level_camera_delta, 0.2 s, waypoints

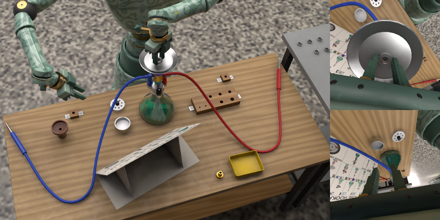R -296 1465 1030, 59 79 13, -21 -1 98, 27. L 16 1331 1113, 2 100 -1, 63 0 78, 31. Base. Camera 1719, 3 84 55, 100 -3 0

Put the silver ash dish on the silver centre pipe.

R500500500 L500503500500500500490 B500500500
